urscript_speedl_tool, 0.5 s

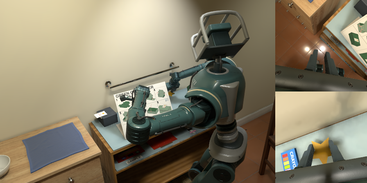R 192 933 1764, -20 85 49, 93 0 38, 41. L -77 727 1058, -30 94 18, 48 -2 88, 20. Base. Camera 1765, -3 46 89, 100 7 0

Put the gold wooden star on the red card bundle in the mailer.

speedl(in_tool([-0.170, 0.048, -0.195, 0.02, 0.01, -0.06]), a=5) # right
rq_move(171) # right
speedl(in_tool([0.000, 0.000, 0.000, 0.00, 0.00, 0.00]), a=5) # left
rq_move(209) # left
set_base([0.000, 0.000, 0.000])
